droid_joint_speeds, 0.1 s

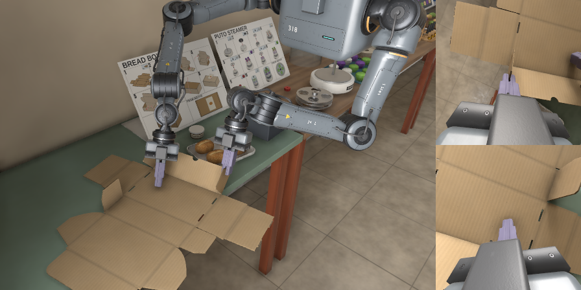R joints 81 22 -111 69 -39 -8 90, 657 -108 822, 39 21 -89, 70 -70 14, 0. L joints 23 5 -42 99 5 -101 53, 518 43 877, 34 11 -93, 30 -95 0, 2. Torso joints 424. Camera 1133 603 1520, -59 -58 -56, -70 71 1

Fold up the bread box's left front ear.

[0.04, 0.07, -0.04, 0.04, 0.07, 0.16, -0.23, 1.00, 0.76, 0.62, -1.64, 0.20, -0.55, 0.06, 2.23, 1.00, -0.005]
